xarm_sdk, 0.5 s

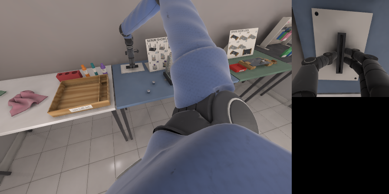R 867 -649 31, -1 1 -100, -83 55 2, 16, tips 0 -20 175, 15 19 177, -15 19 177. Base. Head -47 48. Camera 111 -65 593, 45 -48 -75, -73 -69 0
arm.set_servo_cartesian([867.0, -648.9, 31.3, 179.1, -0.2, -123.7])
arm.set_gripper_position(91)
arm.move_thumb(0.0, -20.0, 175.4)
arm.move_index(15.2, 18.8, 177.0)
arm.move_middle(-15.2, 18.7, 177.4)
base.move(0.0, 0.0, 0.0)
head.move(-46.7, 48.3)

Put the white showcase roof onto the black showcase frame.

arm.set_servo_cartesian([867.0, -649.3, 113.4, 179.1, -0.2, -123.7])
arm.set_gripper_position(7)
arm.move_thumb(0.0, -0.8, 167.1)
arm.move_index(15.2, 4.3, 171.9)
arm.move_middle(-15.2, 3.7, 171.9)
